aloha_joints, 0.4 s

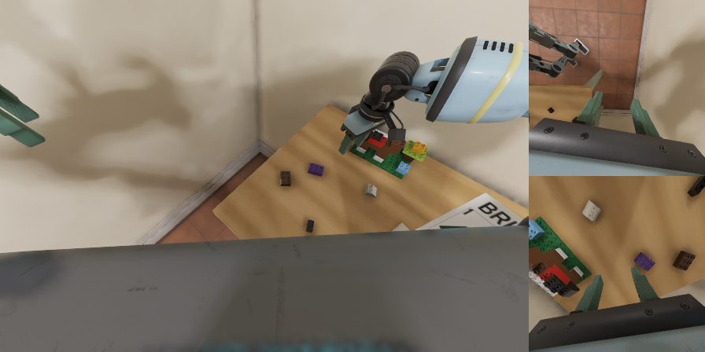R joints 123 49 -109 100 -88 75 23, 515 -274 122, 0 0 -100, -45 89 0, 51. L joints 151 68 -99 118 -68 103 -3, 399 334 352, 1 0 -100, 82 57 1, 51. Torso joints 405. Base. Head -3 60. Camera 181 -4 552, 50 -3 -87, -5 -100 0
[2.633, 1.185, -1.733, 2.062, -1.193, 1.803, -0.060, 0.46, 2.138, 0.853, -1.903, 1.746, -1.545, 1.307, 0.407, 0.46, 0.405, 0.000, 0.000, 0.000, -0.052, 1.052]

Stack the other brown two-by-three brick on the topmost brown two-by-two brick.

[2.642, 1.184, -1.727, 2.060, -1.188, 1.810, -0.059, 0.46, 2.126, 0.642, -1.909, 1.776, -1.555, 1.264, 0.935, 0.46, 0.402, 0.000, 0.000, 0.000, -0.052, 1.052]
